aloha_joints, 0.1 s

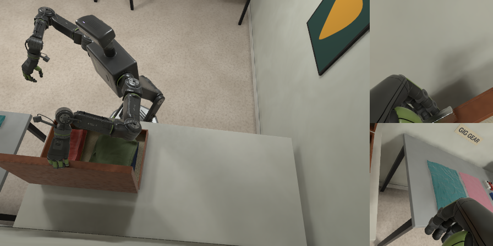R joints 113 72 -94 130 79 -76 51, 415 -248 303, 0 0 -100, 99 16 0, 28, tips 15 25 124, 21 68 126, 4 68 125, -12 69 121, -28 70 109. L joints 116 55 -78 89 55 -101 67, 553 398 493, 28 7 -96, -68 -68 -25, 7, tips 16 -35 124, 22 -57 126, 4 -58 124, -13 -59 121, -28 -59 109. Torso joints 441. Base. Camera 399 913 1516, -36 -27 -90, -74 66 10
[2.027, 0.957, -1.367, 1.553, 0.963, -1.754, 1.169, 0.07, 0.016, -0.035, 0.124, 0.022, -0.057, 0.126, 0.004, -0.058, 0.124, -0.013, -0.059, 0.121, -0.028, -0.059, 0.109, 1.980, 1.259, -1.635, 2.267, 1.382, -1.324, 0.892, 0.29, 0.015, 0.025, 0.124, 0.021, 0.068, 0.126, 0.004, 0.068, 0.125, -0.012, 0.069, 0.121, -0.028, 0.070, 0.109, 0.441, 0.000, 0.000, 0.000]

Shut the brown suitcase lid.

[2.026, 0.976, -1.361, 1.647, 0.950, -1.791, 1.223, 0.00, 0.017, -0.056, 0.117, 0.020, -0.045, 0.121, 0.004, -0.054, 0.123, -0.013, -0.058, 0.121, -0.028, -0.058, 0.109, 1.981, 1.259, -1.634, 2.267, 1.382, -1.324, 0.893, 0.29, 0.015, 0.025, 0.124, 0.021, 0.069, 0.126, 0.004, 0.068, 0.125, -0.012, 0.069, 0.121, -0.028, 0.070, 0.109, 0.441, 0.000, 0.000, 0.000]
